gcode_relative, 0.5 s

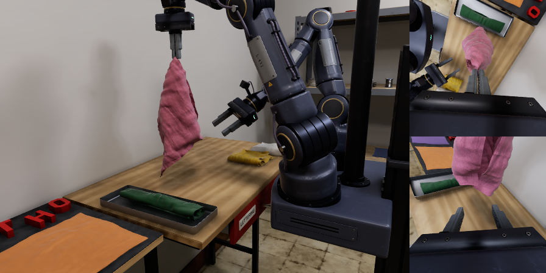R 397 14 998, 58 63 -52, 82 -48 33, 59. L 484 131 1245, 0 0 -100, 95 30 0, 2. Base. Camera -111 920 1219, 52 -82 -24, -85 -53 -3

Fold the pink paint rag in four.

T1 G91 G1 X18.0 Y2.9 Z-9.3 A0.1 B-15.6 C3.6 S51.4
T2 G91 G1 X0.0 Y1.9 Z-2.5 A0.0 B0.1 C11.3 S3.2
